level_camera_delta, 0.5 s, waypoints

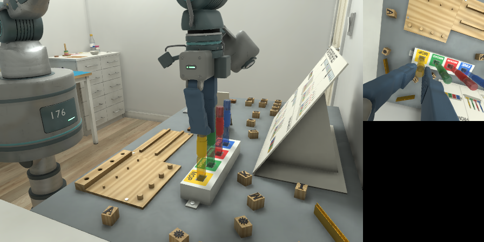R 43 188 484, 3 100 0, 43 -1 90, 17. Base. Camera 336, -1 34 94, 100 2 0

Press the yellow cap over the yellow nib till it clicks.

R498506501501500500492 B500500500
